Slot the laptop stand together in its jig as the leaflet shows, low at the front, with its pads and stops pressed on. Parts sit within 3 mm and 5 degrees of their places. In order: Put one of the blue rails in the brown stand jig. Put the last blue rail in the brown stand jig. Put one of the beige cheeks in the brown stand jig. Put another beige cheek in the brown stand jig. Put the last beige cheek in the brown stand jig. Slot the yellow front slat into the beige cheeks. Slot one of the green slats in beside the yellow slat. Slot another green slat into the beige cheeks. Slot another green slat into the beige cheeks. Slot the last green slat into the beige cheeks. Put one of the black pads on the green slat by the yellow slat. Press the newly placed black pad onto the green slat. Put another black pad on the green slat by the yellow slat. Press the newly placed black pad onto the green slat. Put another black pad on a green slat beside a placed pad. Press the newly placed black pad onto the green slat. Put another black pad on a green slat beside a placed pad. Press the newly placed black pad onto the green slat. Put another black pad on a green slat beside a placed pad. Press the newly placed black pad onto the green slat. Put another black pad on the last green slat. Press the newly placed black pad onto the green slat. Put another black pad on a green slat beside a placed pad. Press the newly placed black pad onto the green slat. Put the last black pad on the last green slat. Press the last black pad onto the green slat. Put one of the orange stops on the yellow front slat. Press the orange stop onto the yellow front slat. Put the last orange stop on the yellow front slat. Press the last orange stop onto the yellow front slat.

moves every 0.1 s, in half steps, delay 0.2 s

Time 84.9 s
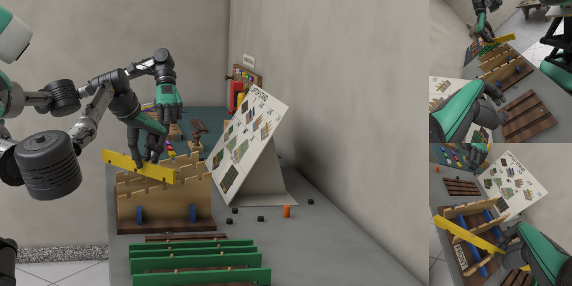C512 R459589601497600503581501559005t515535624i524555626m506556625r490542556l478541551e437563502 L465590695499600500482500598018t515469624i523436626m506437625r490460566l478461559e388572711

R462518549502556501500e547484594
R476534532502546501500
R486544517502534501500
R496534505500518500500
hold
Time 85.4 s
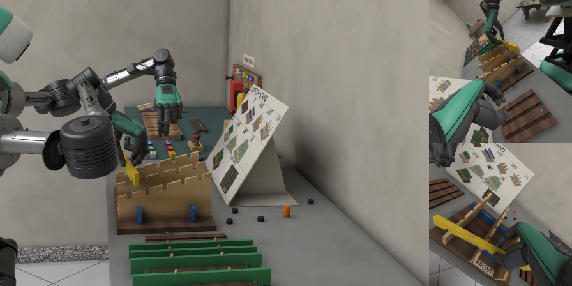C512 R451595612498600505598501520005t515535624i524555626m506556625r490542556l478541551e447562522 L465590695499600500482500598018t515469624i523436626m506437625r490460566l478461559e388572711

R500500500t502509497r500501500
hold
R499502502
R502508501497508503500
R505514504496514505500
